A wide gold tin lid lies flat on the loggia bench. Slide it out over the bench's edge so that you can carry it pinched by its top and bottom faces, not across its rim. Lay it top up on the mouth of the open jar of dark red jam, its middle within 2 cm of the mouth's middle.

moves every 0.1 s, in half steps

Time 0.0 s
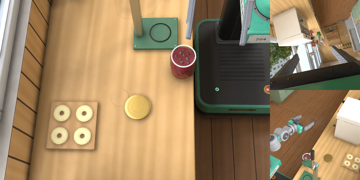C570 R526689346483529406598497481110e610692432

R500500500500500500460
R488506508500502494460
R471514521500508483460
R447524533499514474500
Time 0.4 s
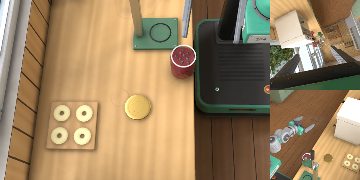C570 R523690347482530406597491479106e608691432

R434530539499518468460
R423534535502520467460
R416534524504522467460
R412534506504524467460
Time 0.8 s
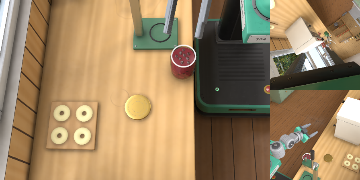C570 R508697354478536409589470466070e599688432

R411534488505528470460
R415536470506530472460
R422536458505530474460
R434536454504530474460
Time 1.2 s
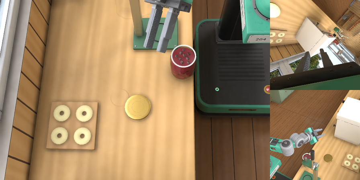C570 R489705348469546417570453447030e590687431

R441538452502532473466
R453544455502532473500
R460544457501532475500
R467548462499532474500
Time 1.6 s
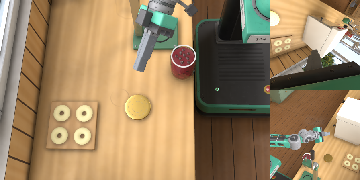C570 R479715339462554425547441434000e585687428

R472552466497532473500
R476554472496532475500
R481558478498532476500
R483562483498532476500
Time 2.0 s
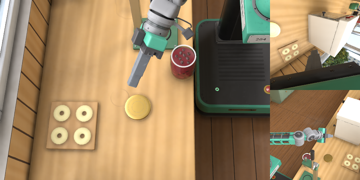C570 R474726333457561433520434427000e582688425

R483566487496534475500
R486566493496534475500
R488570498498534476500
R489572502498532478500
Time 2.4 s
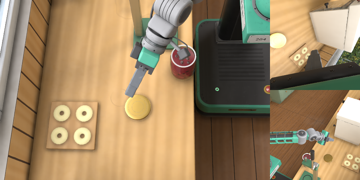C570 R472738332454567441494432427000e580690422

R489576507498534478500
R489580511497534480500
R491580514497534480500
R491586518497536480500
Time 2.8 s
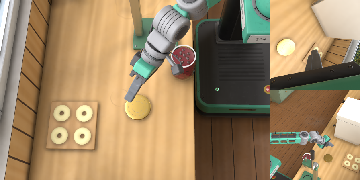C570 R469757334452574452463434435000e577692419

R490588522498536482500
R489596528500536483500
R488600532498536482500
R488604532499534485500
